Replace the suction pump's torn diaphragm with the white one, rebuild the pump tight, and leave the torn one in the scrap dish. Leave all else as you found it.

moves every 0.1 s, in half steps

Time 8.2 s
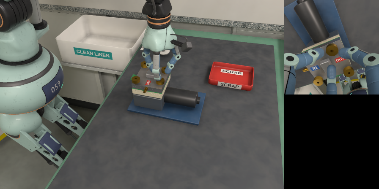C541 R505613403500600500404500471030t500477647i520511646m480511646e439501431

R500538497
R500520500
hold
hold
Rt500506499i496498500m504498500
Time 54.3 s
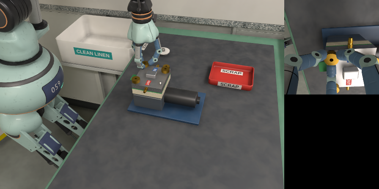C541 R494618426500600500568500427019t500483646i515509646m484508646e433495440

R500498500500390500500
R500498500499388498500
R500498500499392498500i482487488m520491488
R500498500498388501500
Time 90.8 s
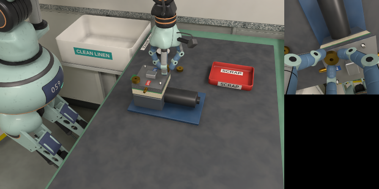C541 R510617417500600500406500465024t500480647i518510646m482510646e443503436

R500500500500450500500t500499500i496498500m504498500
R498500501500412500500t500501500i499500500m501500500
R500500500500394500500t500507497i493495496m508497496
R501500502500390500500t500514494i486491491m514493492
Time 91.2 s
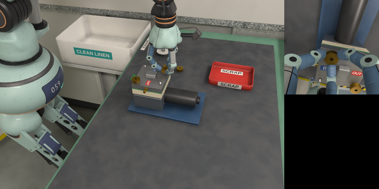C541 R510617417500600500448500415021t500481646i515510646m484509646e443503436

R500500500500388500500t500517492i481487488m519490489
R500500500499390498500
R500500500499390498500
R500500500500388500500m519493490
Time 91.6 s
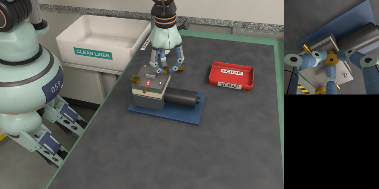C541 R510618417500600500518500402019t500483646i514510646m484508645e443503436

R500498500498388501500
R500500500498390501500
R500500500500390500500
R500498500500390500500
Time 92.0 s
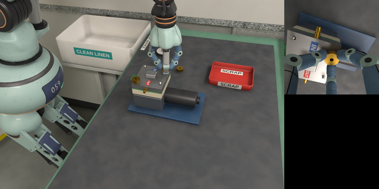C541 R510618417500600500590500457019t500483646i515510646m485508645e443503436

R500498500500390500500
R500500500500390500500
R500500500500390500500
R500498500500388500500
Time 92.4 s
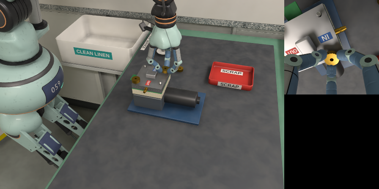C541 R510618417500600500596500528019t500483646i515510646m485508645e443503436

R500498500499388498500
R500500500499390498500
R500500500498388501500
R500500500498388501500
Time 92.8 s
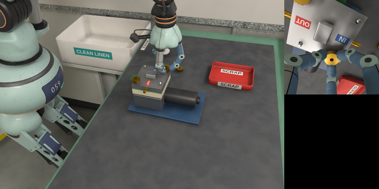C541 R510618417500600500534500594019t500483646i515510646m485508645e443503436

R500498500500390500500
R500498500500390500500
R500500500500390500500
R500500500499390498500
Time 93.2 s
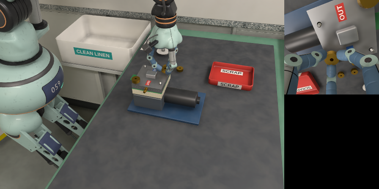C541 R510617417500600500453500588019t500483646i515510646m485508645e443503436

R500498500499388498500
R500498500500398500500
R500500500500436500500
R500500500500478500500
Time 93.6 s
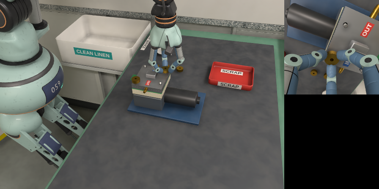C541 R510617417500600500412500548019t500483646i515510646m485508645e443503436

hold
hold
R500494500500502500500t500511494i486491492m514493493
R500490500500512500500t500504498i495497498m505498498
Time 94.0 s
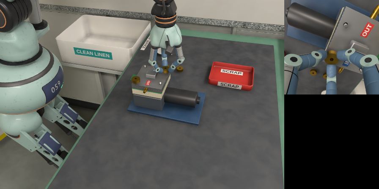C541 R510617417500600500412500548019t500482646i515510646m485509646e443503436

R500488500500550500500t500499500i501501500m499500500
R500486500500588500500t500497500i502502500m497501500
R498492501500606500500t500496500i502502499
R500500500500610500500t500496500
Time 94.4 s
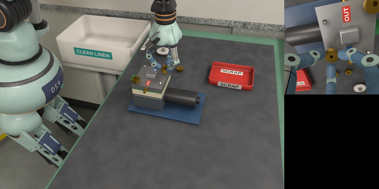C541 R510615417500600500450500587024t500480646i517511646m483510646e442502436

R500500500500612500500i503501500m498502500
R500500500500612500500
R500500500502610499500t500499501i502500501m498501501
R500502500502610499500
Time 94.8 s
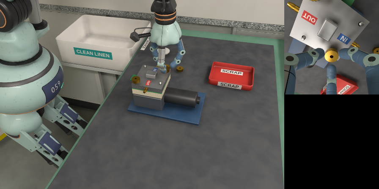C541 R510615417500600500541500591030t500477647i520512646m480511646e442502436

R500500500501612502500t500499500
R500500500501610502500
R500500500500610500500
R500500500500612500500
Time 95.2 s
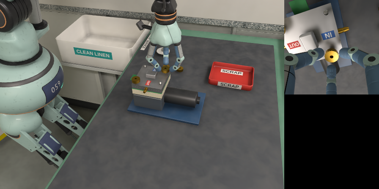C541 R510615417500600500595500531031t500476646i520512647m480511647e442502436

R500500500502610499500
R500500500502608499500
R500500500500610500500
R500500500500612500500
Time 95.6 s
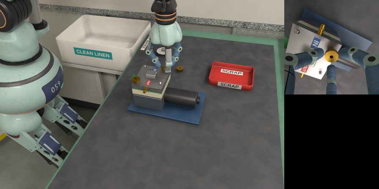C541 R510615417500600500592500460031t500476646i520512647m480511647e442502436

R500500500500612500500
R500500500502612499500
R500500500502610499500
R500500500500612500500
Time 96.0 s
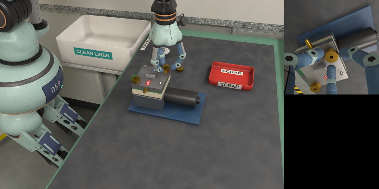C541 R510615417500600500521500402031t500476646i520512647m480511647e442502436

R500500500500610500500
R500500500500610500500
R500500500502610499500
R500502500502612499500
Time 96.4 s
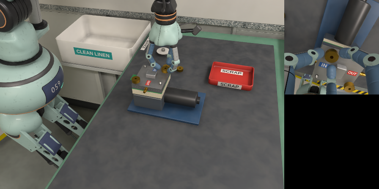C541 R510615417500600500441500419031t500476646i520512647m480511647e442502436

R500508500500612500500
R500514500500604500500
R500510500500562500500
R500504500500522500500
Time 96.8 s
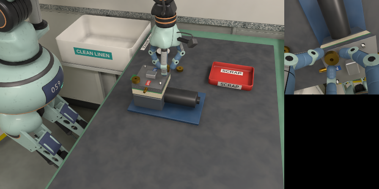C541 R510617417500600500406500466031t500476646i520512647m480511647e443503436

R500500500500504500500
hold
Rt500504500i496497500m505498500
R500500500500498500500
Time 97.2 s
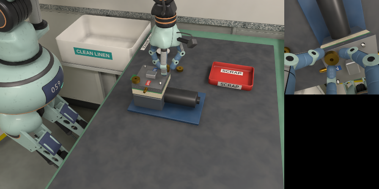C541 R510617417500600500406500467027t500478646i519511647m481511647e443503436

Rt500504500i495497500m505497500
R500500500500496500500t500504501i495497500m505497500
R500500500500486500500t500504500i499500499m501500499
R500500500500450500500t500502499i495497498m505497498
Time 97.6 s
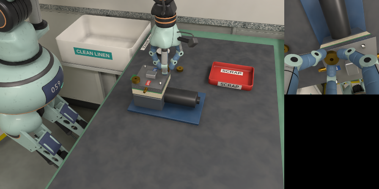C541 R510617417500600500410500457022t500481647i516510647m483509647e443503436

R500500500500412500500t500508495i488493493m513493493
R500500500500394500500t500514492i481488488m521489488
R500500500500390500500t500515492i480487487m522489486
R500498500500388500500m522489487
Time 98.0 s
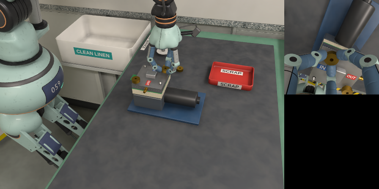C541 R510617417500600500467500406019t500482646i515509646m485508646e443503436

R500498500500388500500
R500498500499390498500m521490488
R500500500499388498500i481487488m522492488
R500498500500388500500
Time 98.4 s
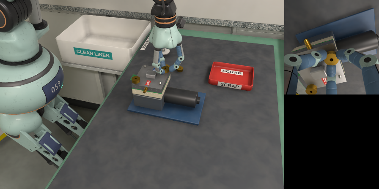C541 R510617417500600500548500412019t500482646i515509646m485508646e443503436

R500498500498388501500
R500500500500390500500
R500498500500390500500
R500498500500390500500
